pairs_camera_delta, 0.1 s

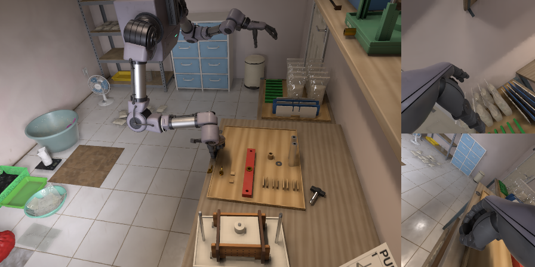R 64 95 1281, 8 79 61, 21 -61 76, 24, tips 15 26 124, 22 66 125, 5 65 126, -11 40 61, -27 38 56. L 368 -521 1498, 49 74 46, -84 28 46, 96, tips 15 12 123, 26 -105 124, 5 -106 125, -16 -106 122, -40 -102 103. Base. Camera 872, -8 -79 -61

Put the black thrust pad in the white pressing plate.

R: position x=+0 y=-2 z=-1 grip=-15 thumb thumb_x=+1 thumb_y=+8 thumb_z=-1 index index_x=+0 index_y=-2 index_z=-1 middle middle_x=+0 middle_y=-4 middle_z=-2 ring ring_x=+0 ring_y=+0 ring_z=-3 little little_x=+0 little_y=+0 little_z=-2 | L: position x=+0 y=+0 z=+0 thumb thumb_x=+0 thumb_y=+0 thumb_z=+0 | base forward=+0 left=+0 turn_left=+0.0
